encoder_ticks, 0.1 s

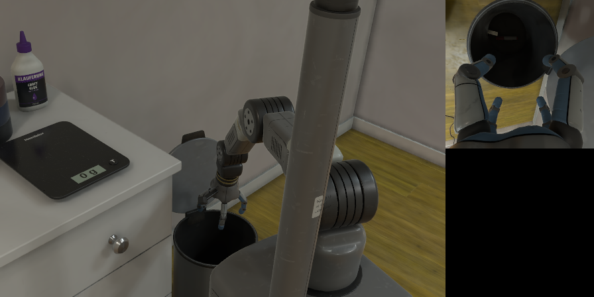R joints 15 86 57 0 24 15, 524 -130 459, 23 -6 -97, 84 -49 22, 98, tips 0 -57 124, 55 0 124, 0 55 124, -57 0 124. Torso joints 20. Camera -458 552 1408, 70 -48 -53, -54 -84 5
2213,3023,2699,2051,2316,2222,98,0,-57,124,55,0,124,0,55,124,-57,0,124,20

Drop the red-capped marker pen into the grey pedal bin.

2218,2934,2780,2059,2356,2211,126,0,-73,123,71,0,124,0,71,123,-72,0,123,20
